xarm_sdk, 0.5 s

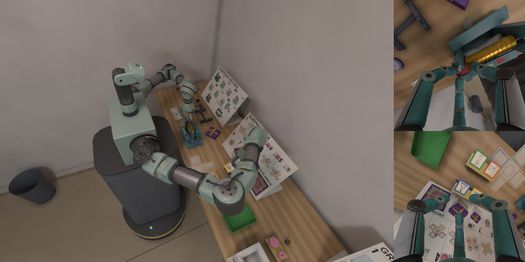R 463 -339 221, 0 0 -100, 0 100 0, 44, tips 0 -30 146, 26 15 147, -26 15 147. L 368 163 134, 2 1 -100, -3 -100 -1, 28, tips 0 34 146, 13 -8 146, -14 -8 146. Base. Camera 40 -667 1008, 29 60 -75, 92 -39 4
right.set_servo_cartesian([462.7, -338.9, 220.7, -179.9, 0.0, 180.0])
right.set_gripper_position(262)
right.move_thumb(0.0, -30.0, 146.4)
right.move_index(25.7, 15.1, 146.6)
right.move_middle(-25.8, 15.1, 146.7)
left.set_servo_cartesian([367.8, 162.8, 134.1, -179.4, -1.0, -1.7])
left.set_gripper_position(167)
left.move_thumb(0.0, 34.4, 146.3)
left.move_index(13.4, -8.2, 146.2)
left.move_middle(-13.6, -8.0, 146.4)
base.move(0.0, 0.0, 0.0)

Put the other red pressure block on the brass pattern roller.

right.set_servo_cartesian([462.7, -338.8, 220.7, -179.9, 0.0, 180.0])
right.set_gripper_position(263)
right.move_thumb(0.0, -29.5, 146.5)
right.move_index(26.1, 15.3, 146.7)
right.move_middle(-26.1, 15.3, 146.8)
left.set_servo_cartesian([382.4, 180.6, 184.7, -179.3, -0.9, 8.0])
left.set_gripper_position(165)
left.move_thumb(0.0, 34.3, 146.3)
left.move_index(13.2, -8.1, 146.3)
left.move_middle(-13.5, -8.0, 145.9)
